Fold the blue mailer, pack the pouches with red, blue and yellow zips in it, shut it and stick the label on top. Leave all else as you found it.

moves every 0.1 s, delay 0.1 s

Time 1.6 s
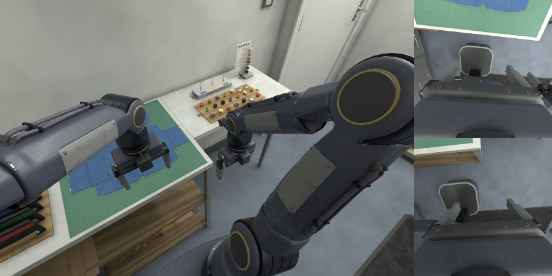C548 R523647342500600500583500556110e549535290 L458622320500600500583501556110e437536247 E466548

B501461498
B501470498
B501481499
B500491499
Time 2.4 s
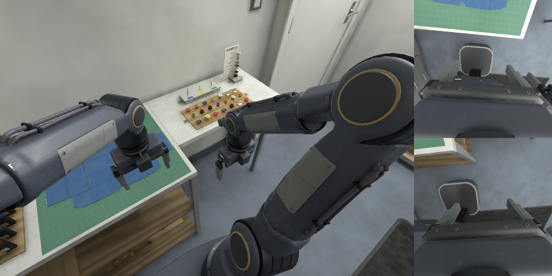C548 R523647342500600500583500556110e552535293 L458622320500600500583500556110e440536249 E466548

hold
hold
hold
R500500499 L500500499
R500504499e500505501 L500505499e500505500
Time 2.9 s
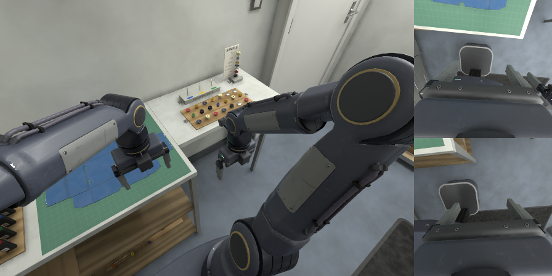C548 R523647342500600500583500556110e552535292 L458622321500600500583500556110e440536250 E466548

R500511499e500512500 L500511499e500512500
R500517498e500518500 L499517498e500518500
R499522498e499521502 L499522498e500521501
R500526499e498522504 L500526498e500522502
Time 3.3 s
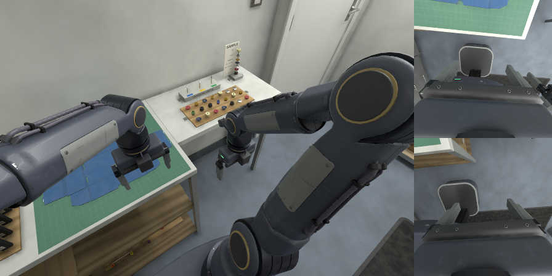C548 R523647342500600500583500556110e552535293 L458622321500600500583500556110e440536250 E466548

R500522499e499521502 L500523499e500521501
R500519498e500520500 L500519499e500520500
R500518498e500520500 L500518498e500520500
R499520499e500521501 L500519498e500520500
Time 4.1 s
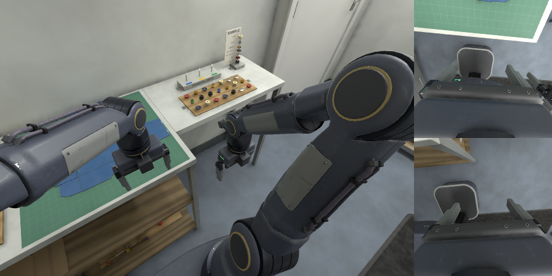C548 R523649342500600500583500556110e552534294 L458624321500600500583500556110e440535250 E466548

R500519499e500520499 L500519499e500520500
R500519498e500521499 L500519499e500521500
R500515499e501520496 L500515499e500520499
R500509499e502515495 L500509499e500515498
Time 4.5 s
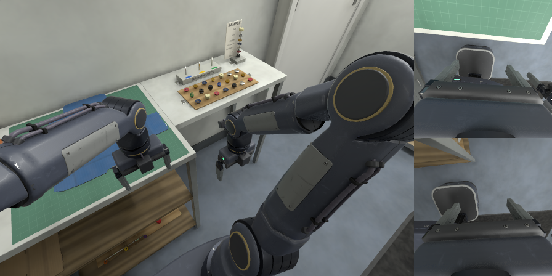C548 R523648342500600500583500556110e552534294 L458623321500600500583500556110e440535250 E466548

hold
hold
hold
hold
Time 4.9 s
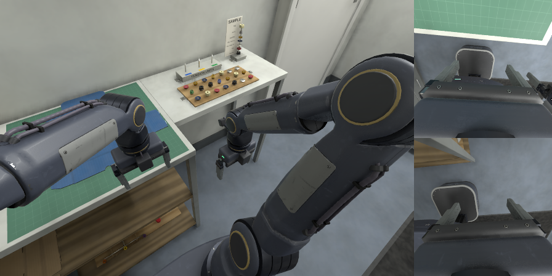C548 R523647342500600500583500556110e552535292 L458622321500600500583500556110e440536250 E466548

hold
E504500
E524500
E555501
E586501
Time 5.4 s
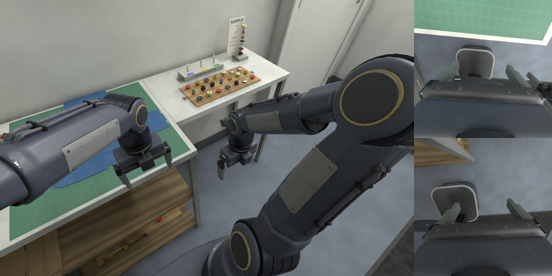C548 R526647341500600500584500554110e554535291 L461622322500600500584500554110e440536251 E467548

E604502
E604502
E584501
hold
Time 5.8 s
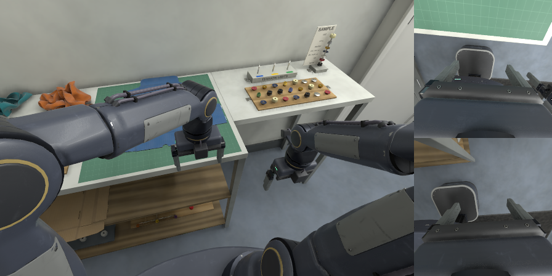C549 R567647323500600500598500517110e574535266 L500622330500600500598500517110e454536272 E490549

hold
hold
hold
hold
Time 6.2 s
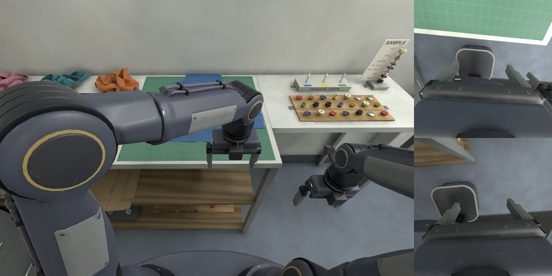C549 R582647310500600500600500500110e579535252 L517622328500600500600500500110e462536279 E500549

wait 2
R490485515501500502486 L487499515503509501486
R480471530501500503473 L475499532505517503472
R476467537501500504500 L470499540506520504500
R477471537501501504460 L472499538506521504460
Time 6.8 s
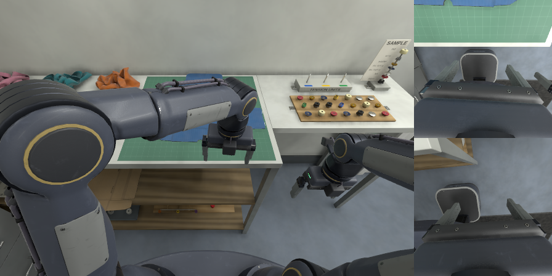C549 R579641316497600501600503500110e579535253 L512622335498600504599503488110e460536282 E500549

R476475539502501504460 L472498538507521503471
R474479541502500505460 L471498538507521503472
R475484542501500505471 L472499537507521504500
R475489544501500504471 L472499538507521504485
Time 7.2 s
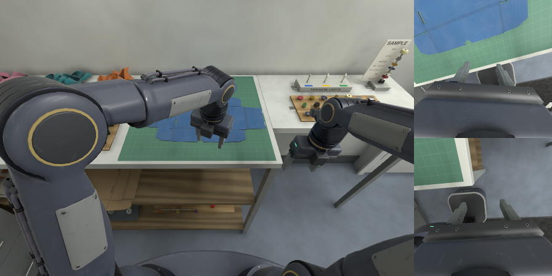C549 R569630333491600503600509500071e580536262 L500621352496599514590510458054e456538286 E500549

R474494545502500504500 L472499538506521504500
R473496545502500504468 L472498536506520504485
R474497546502500504500 L472498536507520503500
R474498547502500504484 L472499537507521503488
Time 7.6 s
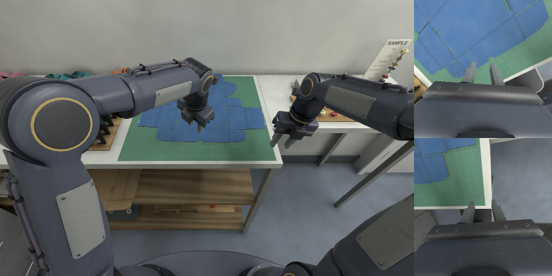C549 R559627350486599504599514500039e580540278 L490621366496597523575518436032e451540291 E500549

R474499546502501504500 L473500535507521504500
R473499546502501505492 L473502535507521504494
R474501546502500505500 L474506534507521504500
R476504545502500504495 L475509533506521503495
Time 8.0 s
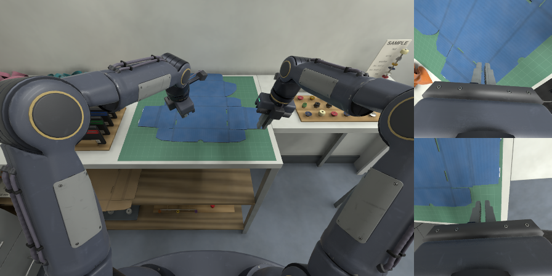C549 R546626373479597506598522499005e576548296 L477622384500594534547530417005e444543296 E500549

R475507545502500504500 L475512532506521503500
R475509544502501504500 L476515530507520503500
R475513544503501504500 L477520529507521504500
R478516541502500504500 L478523528506520504500
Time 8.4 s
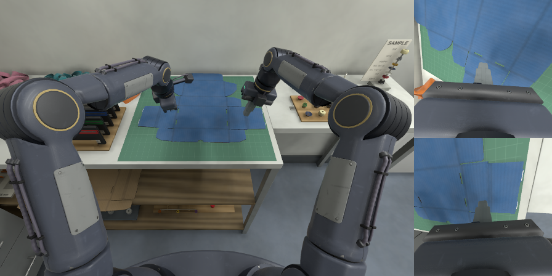C549 R536629393473596508596527500000e568560313 L466627398508591541518540410000e436550303 E500549

R487514524 L487519516504512502500
R496511508 L495513504
R501508499 L501509498
R501509498 L501509498
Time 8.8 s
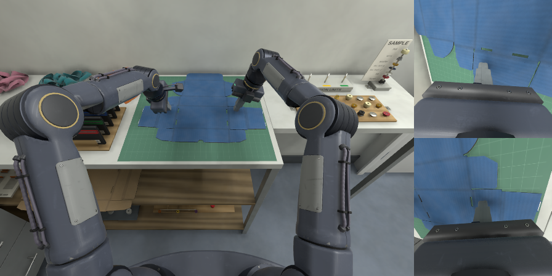C549 R529636404469595509595531500000e562572322 L460636406513588545500545411000e431557309 E500549

R500506499 L500506499
hold
hold
R501504490 L501505489
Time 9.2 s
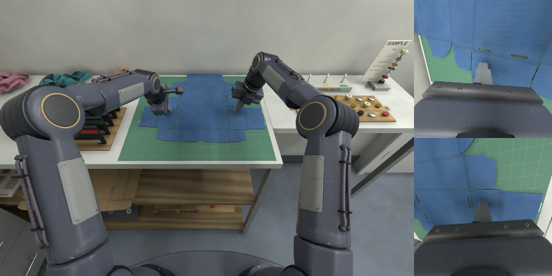C549 R529637405469595510595531500000e563572323 L460637407513588546500546411000e431557310 E500549

R502504479 L502505477
R503504466500500500500 L503504464
R504504459 L504505457
R504504457 L504505456
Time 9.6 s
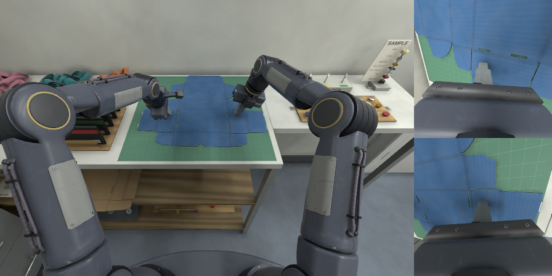C549 R530637397469594511595531500000e567565317 L461637399513588546500547412000e430552304 E500549

R504504458 L504505456
R504505457 L504505455
R504504456 L504505454
R504504456 L504505455
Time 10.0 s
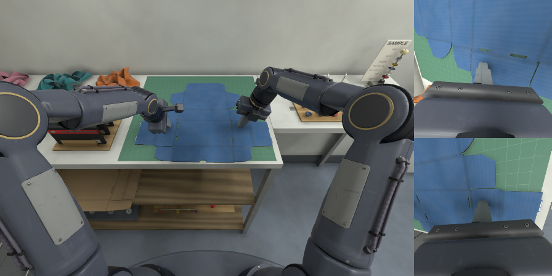C549 R532637383469594511595531500000e573553305 L462637384513588547500547412000e429544293 E500549

R504504457 L504505455
R504504457 L505504454
R504504458 L504505456
R503504467 L503505465
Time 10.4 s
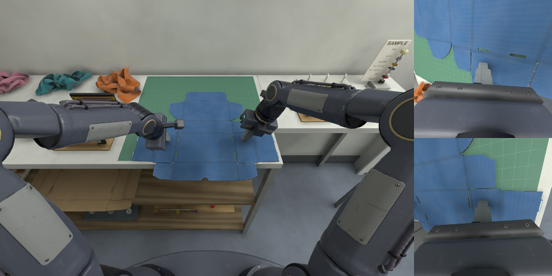C549 R533637364469594511595531500000e577545292 L464637364513588546500547412000e429538281 E500549

R502505476 L502505476
R501505486 L501505485
hold
hold
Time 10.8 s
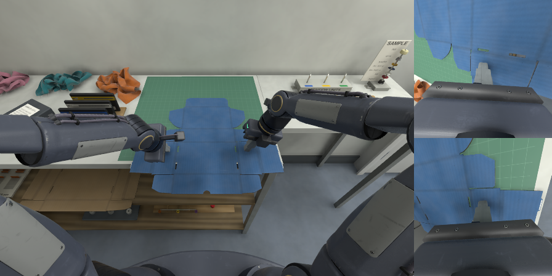C549 R534637355469594511595531500000e578542285 L465637354513588547500547412000e428536274 E500549

R500504496
R498503495 L501503494
R486496494497500500500 L504495484498499501500
R472489492495499500500 L509487473498498502500
R460491492495498500500 L515487465499498503500
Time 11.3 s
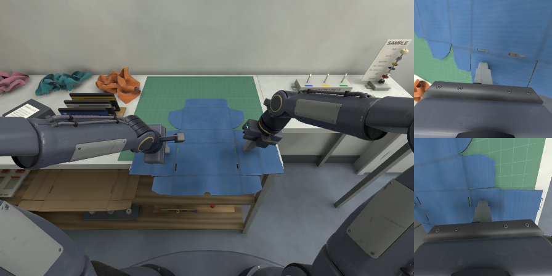C549 R532636353469595509595531500000e577542285 L465636351512588546500546411000e428535271 E500549

R457495491495498500500 L518493460500498503500
R458502491496498500500 L520498458500498503500
R462507491497499500500 L520499457
R476511494 L521500456499499503500
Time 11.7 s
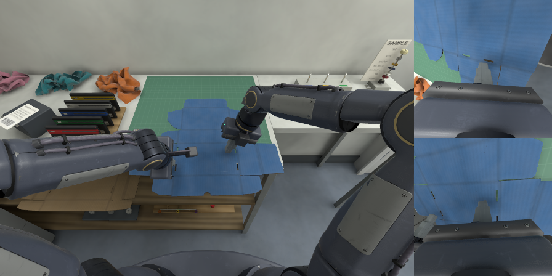C549 R517634351469595502595531500000e570542291 L472633337507589546500546411000e427533262 E500549

R492511497 L520501457499498503500
R501507499 L521503459500498503500
L521507463500499502500
R501506499 L521517472
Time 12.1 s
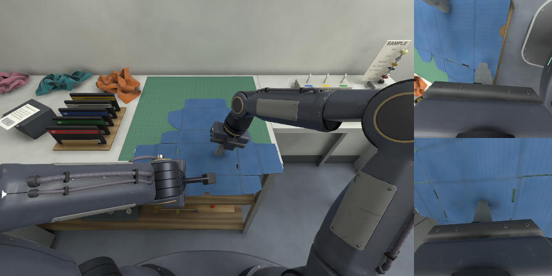C549 R509637349469595501595531500000e567543294 L482633317502589546501546411000e428532259 E500549

L519525482499500501500
L512525493
L504520502
L500512510
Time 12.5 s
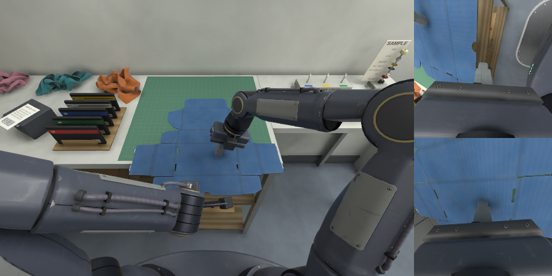C549 R508637349469595500595531500000e567543294 L489642309500589545500545411000e439531267 E500549

L500502515
L500487511
L500475506
L501468509
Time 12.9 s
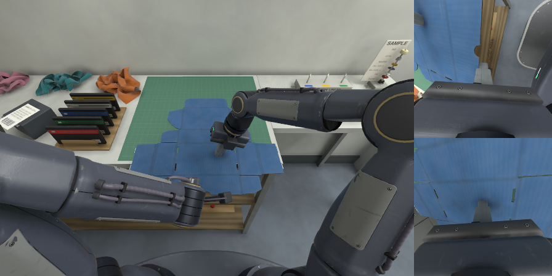C549 R509637349469595501595531500000e567543294 L489644313500589545500545411000e441532269 E500549

L501470513
L501475519
L501480525
L501486529
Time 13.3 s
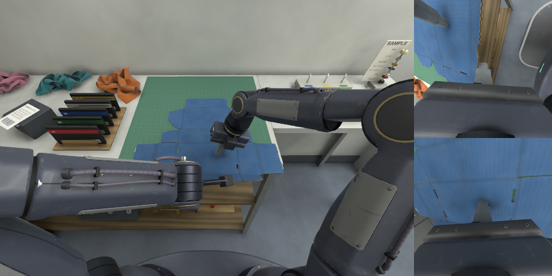C549 R509637349469595501595531500000e567543294 L489632319500589545500545411000e434532264 E500549

R501506498499499500500 L501493532501500500500
L501503533
L500510529
L500508518
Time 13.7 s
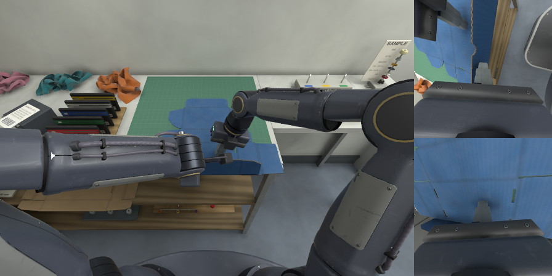C549 R509637350469595501595531500000e567543294 L489629331500589545500545411000e436532269 E500549

L500503507
hold
hold
hold
L500486502
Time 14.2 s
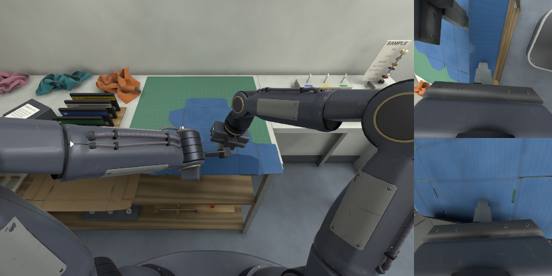C549 R509637350469595501595531500000e567543294 L489631335500589545500545411000e437533272 E500549

L499472503
L498465503
R501504499499500501510 L497468503499500500517
R503491512500503505509 L497483505493500500500
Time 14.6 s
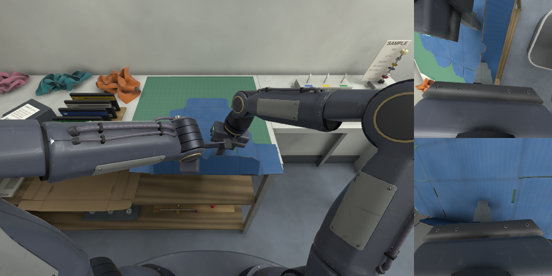C549 R509637349469595501595531500000e567543294 L489622336500589545500545411000e434533268 E500549

R505477528502506510516 L497496508486500500533
R508474541503507513500e517510508 L498503509483500500500
R510479546502507514515 L498504508483500500534
R513485552502507514500 L498505508483500500500
